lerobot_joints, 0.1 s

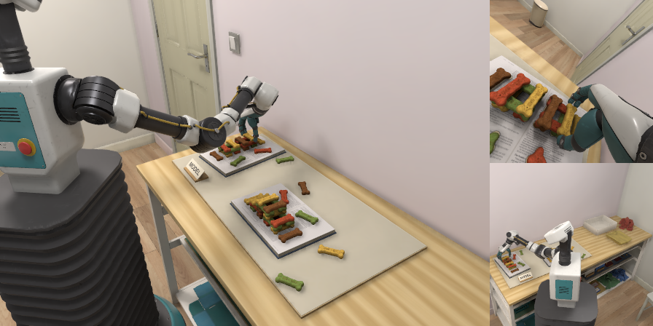R joints 41 41 64 64 -87 -57, 539 -483 64, 0 0 -100, 74 68 0, 65, tips 15 6 124, 24 85 125, 6 87 125, -10 43 56, -22 42 51. Torso joints 320. Base. Camera -799 -702 734, 85 15 -51, 15 -99 -5
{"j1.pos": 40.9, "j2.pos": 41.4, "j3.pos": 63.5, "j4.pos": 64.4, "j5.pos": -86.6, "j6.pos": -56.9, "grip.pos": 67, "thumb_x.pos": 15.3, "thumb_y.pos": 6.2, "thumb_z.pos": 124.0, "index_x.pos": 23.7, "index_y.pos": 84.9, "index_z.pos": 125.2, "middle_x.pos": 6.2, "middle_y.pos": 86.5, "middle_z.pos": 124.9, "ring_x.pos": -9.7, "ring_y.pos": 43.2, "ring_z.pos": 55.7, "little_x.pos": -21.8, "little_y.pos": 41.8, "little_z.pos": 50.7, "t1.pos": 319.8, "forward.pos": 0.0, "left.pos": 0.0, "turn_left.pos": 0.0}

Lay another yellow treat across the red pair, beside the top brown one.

{"j1.pos": 40.8, "j2.pos": 41.3, "j3.pos": 63.2, "j4.pos": 64.4, "j5.pos": -86.3, "j6.pos": -57.3, "grip.pos": 52, "thumb_x.pos": 16.2, "thumb_y.pos": 19.1, "thumb_z.pos": 123.4, "index_x.pos": 23.0, "index_y.pos": 74.0, "index_z.pos": 124.7, "middle_x.pos": 6.0, "middle_y.pos": 84.8, "middle_z.pos": 124.8, "ring_x.pos": -9.9, "ring_y.pos": 42.6, "ring_z.pos": 55.9, "little_x.pos": -21.5, "little_y.pos": 41.8, "little_z.pos": 50.7, "t1.pos": 319.8, "forward.pos": 0.0, "left.pos": 0.1, "turn_left.pos": 0.0}
